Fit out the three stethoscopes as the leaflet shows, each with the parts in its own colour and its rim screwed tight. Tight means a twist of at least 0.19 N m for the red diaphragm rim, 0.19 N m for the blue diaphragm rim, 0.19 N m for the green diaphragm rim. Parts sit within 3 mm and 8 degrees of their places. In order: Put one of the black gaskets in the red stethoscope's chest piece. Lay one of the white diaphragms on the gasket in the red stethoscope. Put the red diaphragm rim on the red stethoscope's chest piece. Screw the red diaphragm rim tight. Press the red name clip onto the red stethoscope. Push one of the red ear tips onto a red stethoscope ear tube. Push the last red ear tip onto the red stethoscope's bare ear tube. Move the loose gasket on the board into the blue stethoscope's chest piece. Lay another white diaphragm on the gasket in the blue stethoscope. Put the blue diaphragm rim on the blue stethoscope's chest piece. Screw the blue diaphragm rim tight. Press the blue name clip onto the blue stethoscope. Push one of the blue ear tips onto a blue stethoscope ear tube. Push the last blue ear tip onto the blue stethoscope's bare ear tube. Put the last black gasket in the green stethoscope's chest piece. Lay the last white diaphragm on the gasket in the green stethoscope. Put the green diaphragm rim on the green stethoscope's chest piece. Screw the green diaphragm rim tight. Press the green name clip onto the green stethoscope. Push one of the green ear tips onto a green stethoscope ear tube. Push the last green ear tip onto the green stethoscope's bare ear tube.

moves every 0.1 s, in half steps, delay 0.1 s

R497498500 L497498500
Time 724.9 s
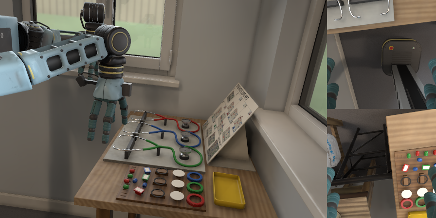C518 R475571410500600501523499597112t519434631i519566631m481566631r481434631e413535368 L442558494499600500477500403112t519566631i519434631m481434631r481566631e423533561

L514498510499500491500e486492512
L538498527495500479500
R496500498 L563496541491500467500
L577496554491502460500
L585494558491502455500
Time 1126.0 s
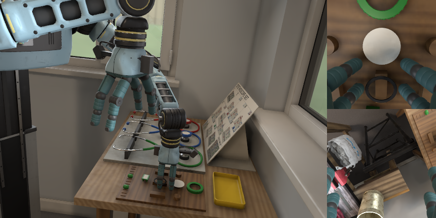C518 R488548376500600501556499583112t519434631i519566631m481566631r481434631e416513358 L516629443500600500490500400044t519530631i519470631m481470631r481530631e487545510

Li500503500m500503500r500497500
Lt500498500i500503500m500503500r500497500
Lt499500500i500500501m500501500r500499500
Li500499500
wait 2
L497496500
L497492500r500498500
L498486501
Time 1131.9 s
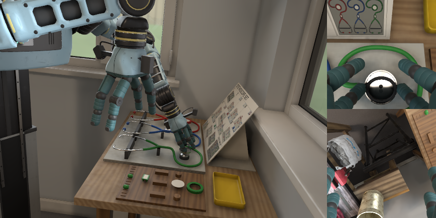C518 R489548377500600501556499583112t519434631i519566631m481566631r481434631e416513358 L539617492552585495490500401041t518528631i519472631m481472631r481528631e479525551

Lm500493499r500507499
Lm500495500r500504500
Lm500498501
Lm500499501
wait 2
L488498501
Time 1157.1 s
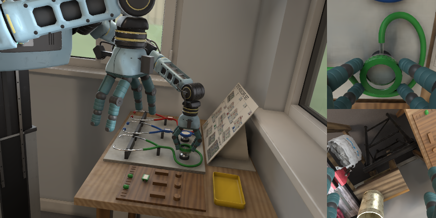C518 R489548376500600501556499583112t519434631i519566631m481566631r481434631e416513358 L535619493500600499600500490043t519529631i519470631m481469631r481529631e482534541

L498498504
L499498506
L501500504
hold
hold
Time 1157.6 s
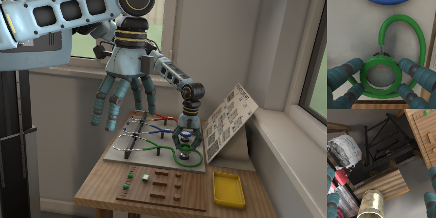C518 R489548376500600501556499583112t519434631i519566631m481566631r481434631e416513358 L536619494500600499600500490043t519529631i519470631m481469631r481529631e482533542

L497500500
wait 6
L499500498
L499502498
L499504498
L497504500
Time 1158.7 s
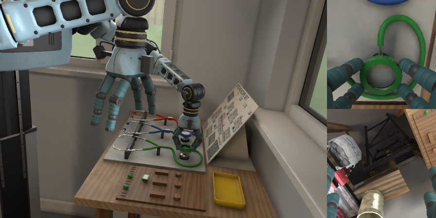C518 R489548376500600501556499583112t519434631i519566631m481566631r481434631e416513358 L536619494500600500600500490043t519529631i519470631m481469631r481529631e482534541

L496504501
L496504501
hold
hold
hold
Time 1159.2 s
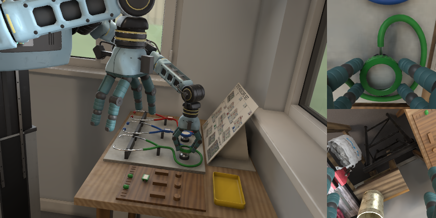C518 R489548376500600501556499583112t519434631i519566631m481566631r481434631e416513358 L536620494500600499600500490042t519528631i519470631m481469631r481529631e482534541

hold
hold
L496498498
L496500498
L496502498
hold
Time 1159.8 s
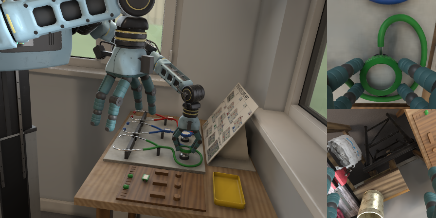C518 R489548376500600501556499583112t519434631i519566631m481566631r481434631e416513358 L536621493500600499600500490042t519528631i519470631m481469631r481529631e482534541

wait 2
Lt500498499i500504499m500504499r500496499
Li500505499m500505499r500494499
L496500501500502500500t500498499m500506499
L496500501500520500500
L496500501500542500500m500505499
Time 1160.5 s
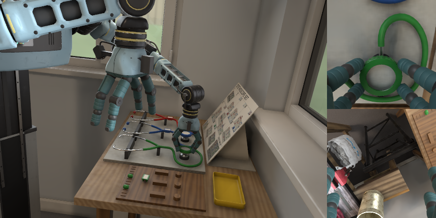C518 R489548376500600501556499583112t519434631i519566631m481566631r481434631e416513358 L536621493500600500599500490040t519527630i519471631m481470631r481529631e482535541

L497500500500576500500r500494499
L497500500500604500500
L496498501500624500500
L496498501500634500500
L497498500500636500500
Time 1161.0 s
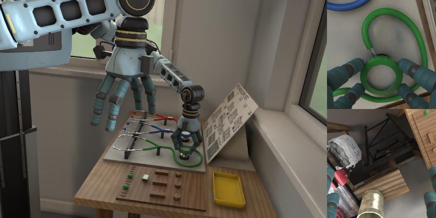C518 R489548376500600501556499583112t519434631i519566631m481566631r481434631e416513358 L536621493500600499582500443040t519527630i519471631m481470631r481529631e483534541

L497498500500638500500
L497500500500638500500
L497498500500640500500
L497498500500640500500
L497498500500638500500
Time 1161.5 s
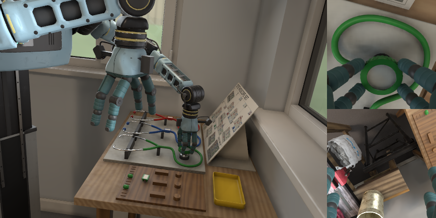C518 R489548376500600501556499583112t519434631i519566631m481566631r481434631e416513358 L535621493500600500504500400040t519527630i519472631m481471631r481529631e483533541

L497498500500638500500
L498498501500638500500
L498498501500640500500
L497500502500640500500
L497500502500638500500
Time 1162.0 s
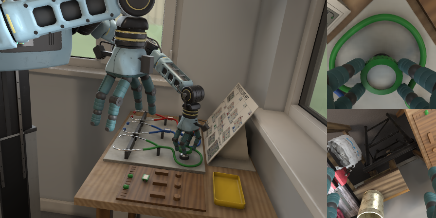C518 R489548376500600501556499583112t519434631i519566631m481566631r481434631e416513358 L535621492499600500422499438040t519527630i519472631m481471631r481529631e484532541

L497500502500632500500
L497500502500596500500
L498500504500556500500
hold
hold
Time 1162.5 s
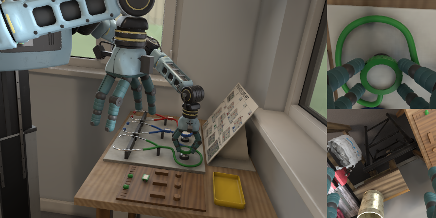C518 R488548376500600501556499583112t519434631i519566631m481566631r481434631e416513358 L534621493499600500400499510040t519527630i519472631m481471631r481529631e484531540

L498498501
hold
Li500503500m500502500r500495499
Lt500499500i500501500m500501500r500498500
Lt500501500i500499500m500499500r500501500
Lt500504500i500497500m500497500r500503500
Lt500505500i500495500m500495500r500505500
L498500501
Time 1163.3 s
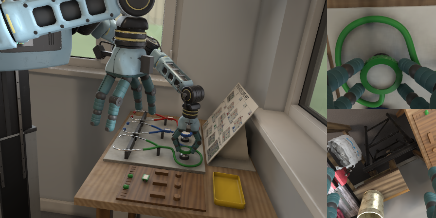C518 R489548376500600501556499583112t519434631i519566631m481566631r481434631e416513358 L535621493499600500401499513043t519529630i519470631m481469631r481530631e484531540

Lt500503500m500498500
Lm500499500r500502500
L497496500t500502501
L497494500500490500500
L497490500500472500500i500499500m500499500r500501500
L497490500500436500500
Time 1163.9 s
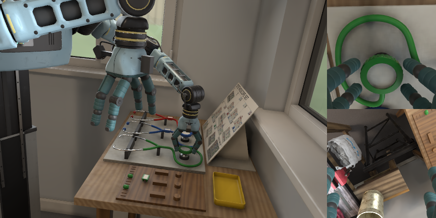C518 R489548376500600501556499583112t519434631i519566631m481566631r481434631e416513358 L535621493499600500401499512052t519534631i519466631m481466631r481534631e484531541

L497494500500400500500
L497496500500374500500
L497498500500360500500
L497496500502356499500
L497498500502354499500
